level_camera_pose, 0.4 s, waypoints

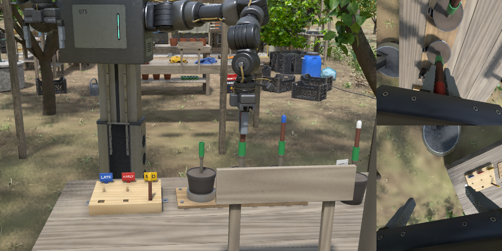R -493 102 1439, 0 100 0, 99 0 -13, 110. L 175 350 1251, 0 100 0, 8 0 -100, 17. Base. Camera 588, 0 26 97, 100 0 0
R377525610500600500599500487110 L544587563500600500508500400017 B500500500

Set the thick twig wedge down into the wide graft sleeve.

L544590563500600500508500400014
